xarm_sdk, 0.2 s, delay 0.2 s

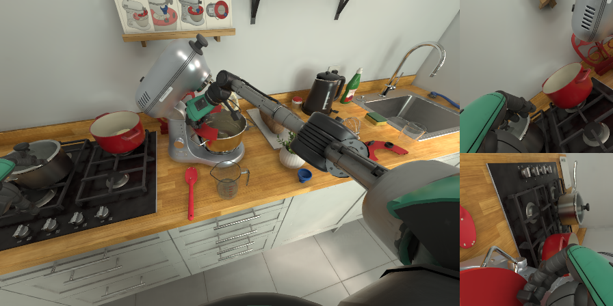R 676 -120 1109, 55 0 -84, -13 99 -9, 7, tips 15 33 124, 24 55 125, 7 55 125, -10 43 56, -22 42 51. L 479 305 1165, 42 -5 -90, -90 8 -43, 96, tips 15 12 123, 21 -106 124, 4 -106 125, -13 -107 122, -28 -104 102. Base. Head -21 43. Camera 78 -29 1513, 68 -25 -69, -35 -94 0
right.set_servo_cartesian([676.1, -119.9, 1108.9, -173.8, 32.7, -168.9])
right.set_gripper_position(58)
right.move_thumb(14.7, 33.3, 124.0)
right.move_index(23.6, 54.7, 125.3)
right.move_middle(6.8, 54.8, 124.9)
right.move_ring(-10.3, 43.2, 55.5)
right.move_little(-21.9, 41.6, 50.7)
left.set_servo_cartesian([479.1, 305.2, 1164.5, -154.7, -0.4, -95.3])
left.set_gripper_position(850)
left.move_thumb(15.1, 12.0, 123.1)
left.move_index(21.1, -105.6, 124.2)
left.move_middle(4.0, -106.2, 125.3)
left.move_ring(-12.6, -106.9, 121.5)
left.move_little(-28.1, -104.4, 102.2)
base.move(0.0, 0.0, 0.0)
head.move(-20.5, 43.4)

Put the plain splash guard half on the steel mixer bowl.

right.set_servo_cartesian([676.7, -120.1, 1098.9, -173.8, 32.7, -168.9])
right.set_gripper_position(0)
right.move_thumb(16.1, 59.5, 113.8)
right.move_index(21.1, 43.4, 120.8)
right.move_middle(5.1, 40.8, 117.0)
right.move_ring(-10.6, 43.6, 55.3)
right.move_little(-21.5, 41.5, 50.7)
left.set_servo_cartesian([478.9, 305.2, 1164.6, -154.7, -0.4, -95.3])
base.move(0.2, 0.1, 0.0)
